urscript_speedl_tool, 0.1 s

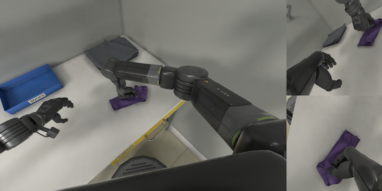R -41 591 401, 72 64 27, -60 77 -22, 1, tips 16 35 126, 17 52 126, 2 49 126, -12 47 122, -27 49 109. L -340 547 268, 4 97 25, -15 25 -96, 48, tips 15 -15 125, 21 -79 125, 4 -78 125, -13 -79 121, -27 -81 109. Base. Head -10 56. Camera 1433, 0 83 55, 100 0 0

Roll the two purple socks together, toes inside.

speedl(in_tool([0.001, 0.013, -0.004, 0.04, -0.06, -0.02]), a=5) # right
rq_move(255) # right
set_thumb([0.000, 0.000, 0.000]) # right
set_index([0.000, 0.000, 0.000]) # right
set_middle([0.000, 0.000, 0.000]) # right
set_ring([0.000, 0.000, 0.000]) # right
set_little([0.000, 0.000, 0.000]) # right
speedl(in_tool([-0.010, 0.004, -0.004, 0.03, 0.03, 0.04]), a=5) # left
rq_move(128) # left
set_thumb([0.000, 0.000, 0.000]) # left
set_index([0.000, 0.000, 0.000]) # left
set_middle([0.000, 0.000, 0.000]) # left
set_ring([0.000, 0.000, 0.000]) # left
set_little([0.000, 0.000, 0.000]) # left
set_base([0.000, 0.000, 0.00])
set_head([0.00, 0.00])
